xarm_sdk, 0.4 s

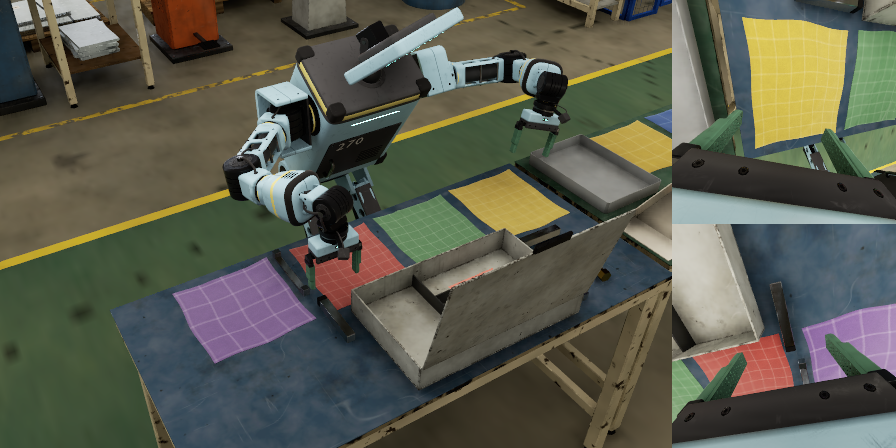R 602 -402 146, 1 0 -100, -3 -100 0, 110. L 415 411 140, 9 -31 -95, -27 -92 28, 110. Base. Camera 1701 -1046 1272, -68 41 -61, 52 86 -1
right.set_servo_cartesian([602.2, -401.5, 146.4, 180.0, -0.3, -1.9])
right.set_gripper_position(850)
left.set_servo_cartesian([415.4, 410.6, 140.3, 163.8, -9.7, -13.6])
left.set_gripper_position(850)
base.move(0.0, 0.0, 0.0)

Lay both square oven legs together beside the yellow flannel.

right.set_servo_cartesian([602.2, -401.8, 145.9, 180.0, -0.3, -1.9])
left.set_servo_cartesian([480.2, 382.7, 110.6, 161.1, -16.9, -30.1])
base.move(0.0, -0.2, 0.0)
